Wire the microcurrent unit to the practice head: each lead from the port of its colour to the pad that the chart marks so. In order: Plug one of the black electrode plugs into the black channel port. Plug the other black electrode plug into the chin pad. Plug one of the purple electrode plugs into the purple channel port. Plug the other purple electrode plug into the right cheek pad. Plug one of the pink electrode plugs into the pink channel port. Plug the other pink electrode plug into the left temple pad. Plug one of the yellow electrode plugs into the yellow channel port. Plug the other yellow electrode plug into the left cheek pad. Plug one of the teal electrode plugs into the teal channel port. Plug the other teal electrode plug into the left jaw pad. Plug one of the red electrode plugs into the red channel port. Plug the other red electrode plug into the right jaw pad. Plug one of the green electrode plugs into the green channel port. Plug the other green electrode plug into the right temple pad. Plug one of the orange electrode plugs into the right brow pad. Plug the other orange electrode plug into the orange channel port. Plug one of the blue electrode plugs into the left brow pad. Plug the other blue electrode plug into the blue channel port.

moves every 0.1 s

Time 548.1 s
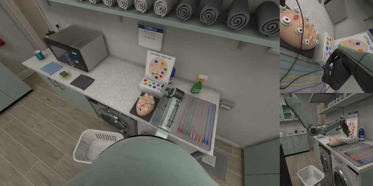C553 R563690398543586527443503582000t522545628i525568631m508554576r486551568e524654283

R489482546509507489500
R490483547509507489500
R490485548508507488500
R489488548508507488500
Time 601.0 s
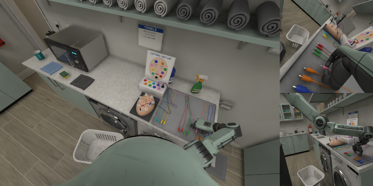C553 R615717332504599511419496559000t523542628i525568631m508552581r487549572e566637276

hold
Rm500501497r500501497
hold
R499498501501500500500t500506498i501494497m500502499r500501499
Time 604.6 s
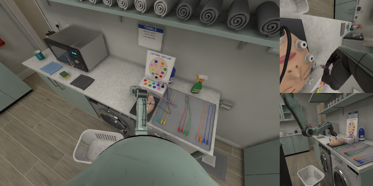C553 R504695409543563565410526534000t523544628i525567631m508554576r487551568e506656280

hold
hold
hold
hold
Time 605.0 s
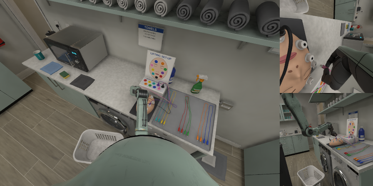C553 R504695409543563565410526534000t523544628i525567631m508554576r487551568e506657280

R503506497t502519490
R505511496501500500500
R504511496
R502508497
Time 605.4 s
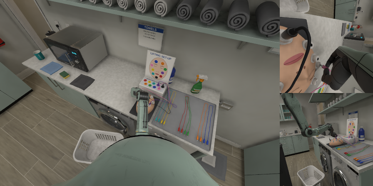C553 R506698408543562566410525534000t522544628i525567631m508554576r487551568e507657278

R501505497
R501505495
R502504494
R502502495
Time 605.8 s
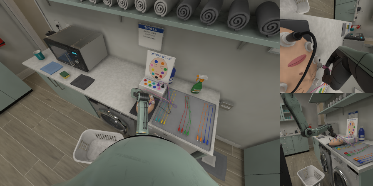C553 R506699407543562566410525534000t521545628i524567631m508554576r487551568e507658276

R500502494
R499502491
R498501489
R498501488
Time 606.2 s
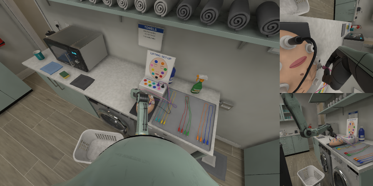C553 R505698404543562566410525535000t521544629i524567631m508554576r487551568e507658274

R497501488
R497501489
R499502495
R500502500t505519489i505478484
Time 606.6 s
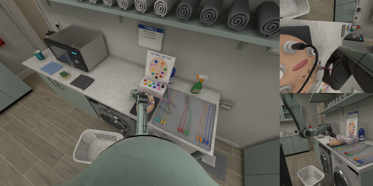C553 R504698403543562566410525534000t520544629i524567632m508554576r487551568e507659272

R501502500
R500502499
hold
R500502498
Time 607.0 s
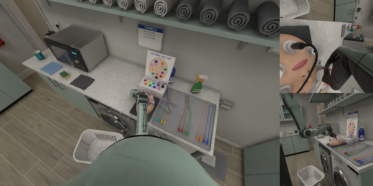C553 R504698403543562566410525534000t521544629i525567632m508554576r487551568e506659272

hold
hold
Rt505521488i505477483
R500503498t505521487
R501506497i505477482
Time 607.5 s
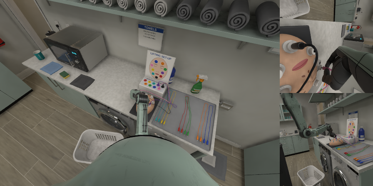C553 R505698403543562566410525534000t521544629i525567632m508554576r487551568e506659272

R501510496
R502513495
R502514495
R502513495
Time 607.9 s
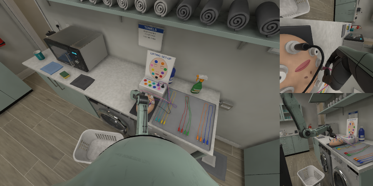C552 R505700403543561567410525535000t520544628i525568632m508554576r487551568e507659272

Rt505522487i505477484
hold
hold
R500506498
R499501499
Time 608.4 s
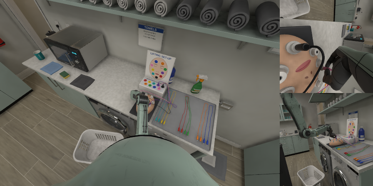C552 R505700403543562566410525535000t519544628i524568632m508554576r487551568e507659272

R499498499
R499497500
hold
hold
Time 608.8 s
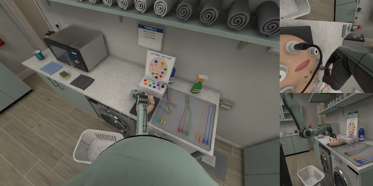C553 R505699402543562566410526534000t520544628i524567632m508554576r487551568e506659272

R499499499t503512494i503488493
R499500499t500500499i500499500
Rt499499500i499500500
R499499499t499499500i498501500
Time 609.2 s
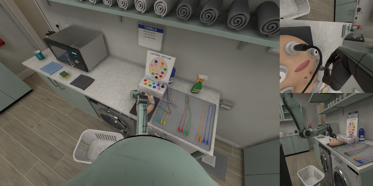C553 R504699402543562566410526534000t520543629i524568632m508554576r487551568e506659272

R497488502t500499500
R496475504499500501500t500499500i500502500
R500464498496501504500t500495500i499506499m500500501r500500501
R508460490493502508500t501496500m500499506r500498505
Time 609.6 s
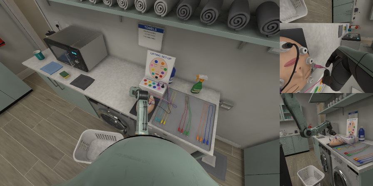C553 R504687401540566563409523534004t520540629i524572632m508554577r487551568e507658274

R520466479492503511500t502498500i500503499m500500507r500499506
R530477469491503512500m500500507r500499506
R535487464490502511500m500500507r500499506
R536493464490502511500m500498505r500499505
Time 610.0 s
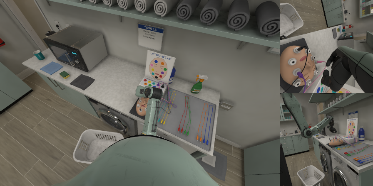C553 R516679387529580552407512535005t522539629i524574631m508553586r487549577e511658274

R536498464490503511500m500499504r500499504
R537502465490503511500m500500502
R537506465490503512500
R538509465490503512500
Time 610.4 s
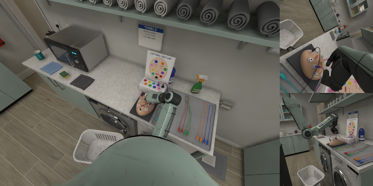C553 R532680371516590540407500538005t522539629i524574631m508552589r487548579e517659270

R538513466490503511500
R537517468490502511500i500499499
R536523470490502511500
R534528473490503511500
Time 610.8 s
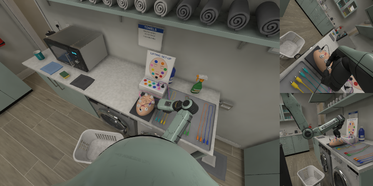C553 R547689357501597526410489541005t522539629i524573630m508552589r487548579e524658269

R531535479490503511500
R526539486491502511500
R518540494492502509500
R511536500494502506500
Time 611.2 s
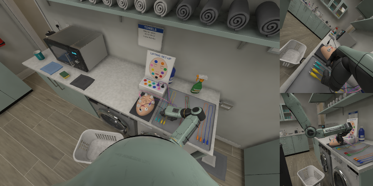C553 R556706351485598514413480546005t522539629i524573630m508552589r487548579e532655273

R505522502496501502500
R501507501
hold
hold
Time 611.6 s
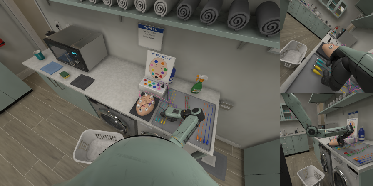C553 R557710352484598512414481547005t522539629i524573630m508552589r487548579e534654275

hold
R499509498501501502500t501498500i500502500
R497517495502501503500
R496519493502501503500
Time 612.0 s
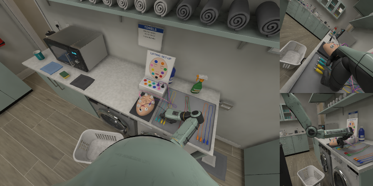C553 R556715350482597514415477547007t522538629i524575630m508552589r487548579e534654273

R497516495502501502500
R498514497501501501500
R499512499
R500509500
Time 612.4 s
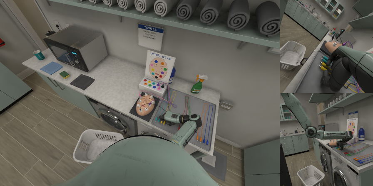C553 R555721349480597515416475548008t523537629i524575630m508552589r487548579e534655273

R501506500
R503504498
R506503497499500498500
R507503497498500497500
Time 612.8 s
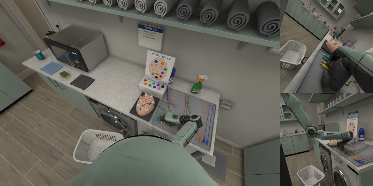C552 R557722349482597514415477548007t523537629i524575630m508552589r487548579e535654273

R506502497497500496500i499500501
R506501498496500494500
R506502498496500492500
R506503497495500491500t499500501
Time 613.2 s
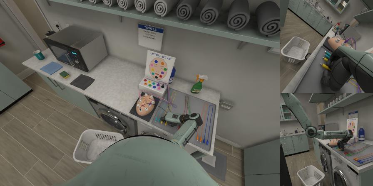C553 R560722347491599509414488549007t523537628i524575630m508552589r487548579e534655273

R505504497495500491500
R502505498497500494500
hold
R499504500
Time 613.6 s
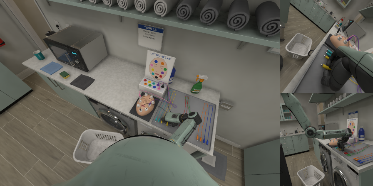C553 R562723346498600505413496549007t522538628i524574630m508552589r487548579e532655273

Rt501500500
hold
Rt500501500i500498500
Rt500504501i500496501
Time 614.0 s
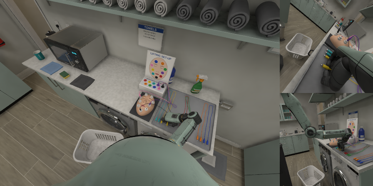C553 R562723346498600505413496549006t522538628i524574630m508552589r487548579e532655273

hold
Ri500496501
Rt500503500i500495500
hold
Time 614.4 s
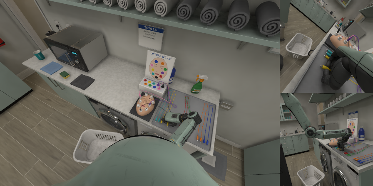C553 R562723346498600505413496549000t522542629i524569631m508552589r487548579e532655273

Rt500500499i500499499
Rt501502498i501498498m500500497r500500497
R500502500i501497498m500500496r500500496
R500498500t501503499
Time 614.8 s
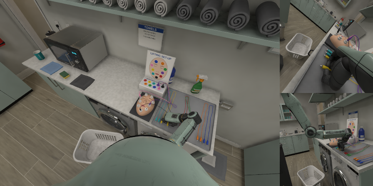C553 R562723346498600505413496549000t522542628i525569630m508552586r487549576e532655273

R500494499m500500496r500500497
R500490500i500497499m500500496r500500497
R500489500t500503499m500500496r500500497
R499489500m500500496r500501497
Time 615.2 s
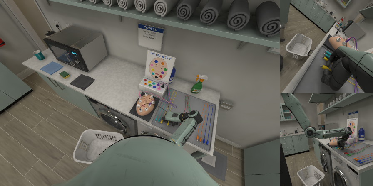C553 R562719346498600505413496549000t522542628i525568630m508552581r487549573e532655272

R500491500t500504499m500500496r500501497
R500495500
Ri501496499m500501497r500501497
hold
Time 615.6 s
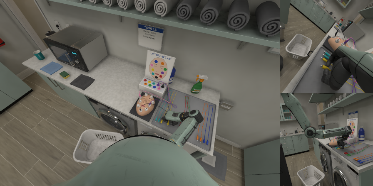C553 R561717346498600505413496549000t522543628i525568630m508553577r487550569e531656272

hold
R500497501m500501499r500502499
R499482503503500498500t501509496i501491495m500500501r500501501
R498465506506500497500t502516492i503485491m500500502
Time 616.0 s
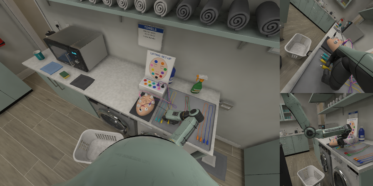C553 R561711347500600508413496549000t522543628i524568630m508554577r487552569e530656271

R494457512508500496500t503521488i504481487m500500501
R491456520508500495500t503520489i504480488r500500499
R489459530509500495500m500500499
R488464537509501495500i504480487m500500499
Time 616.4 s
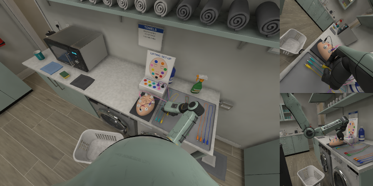C553 R558693358508597521413496549000t523545628i525568631m508554577r487551568e528656272

R487471542509501495500m500500499
R486476544510500495500
R486480545510500495500
R485483547510500495500
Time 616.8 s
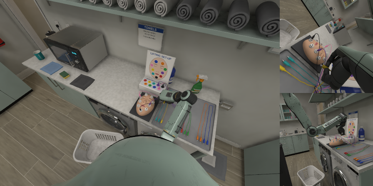C553 R552682379516593534413497549000t523545628i525568631m508554576r487551568e528654279

R485487548510500495500
R485490549510500495500
R485494549510500495500
R484496549510501495500
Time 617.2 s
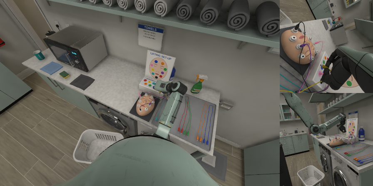C553 R545678401523586546413497549000t523545628i525568631m508554576r487551568e526651287

R484498550510501495500
R485501550510500495500
R485504550510500495500
R485507550510500494500
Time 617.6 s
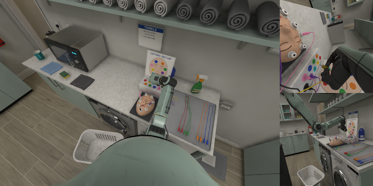C553 R539678424529577557413496549000t523545628i525568631m508554576r487551568e524646298

R485510549510500494500
R485513547510500495500
R487515540509500495500
R490516532508500496500
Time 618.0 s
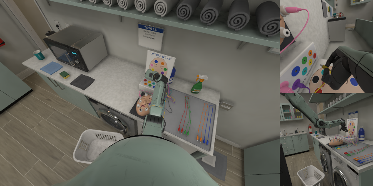C553 R533683444535566567413497549000t523545628i525568631m508554576r487551568e522639309

R492517527507500497500
R494520519506500497500
R497523511504500497500t502518490i504479485r499500499
R497525508504500498500
